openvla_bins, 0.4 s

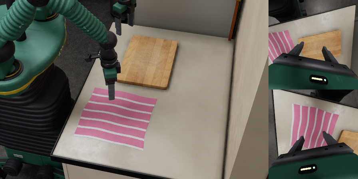R -102 1 1682, -1 71 71, -20 -70 69, 78. L -43 -287 1864, -1 70 71, 62 -55 55, 78. Base. Camera 2070, 0 -71 -71

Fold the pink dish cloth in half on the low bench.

157 165 114 129 86 87 141 156 190 111 128 170 170 141 128 128 128
